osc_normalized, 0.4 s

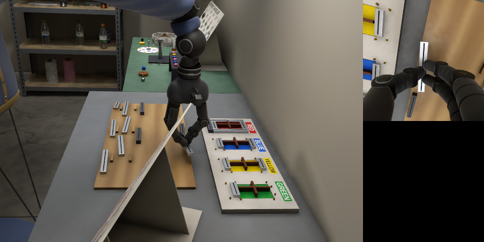R 778 -84 66, 0 0 -100, -94 -35 0, 0, tips 0 -9 176, 15 8 178, -15 8 178. Base. Camera 854 -1009 561, -9 90 -43, 99 12 4

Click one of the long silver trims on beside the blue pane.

[0.167, 0.136, 0.018, 0.003, 0.005, 0.429, 1.00, 0.000, 0.000, 0.000, 0.000, 0.000, 0.000, 0.000, 0.000, 0.000, 0.000, 0.000, 0.000]
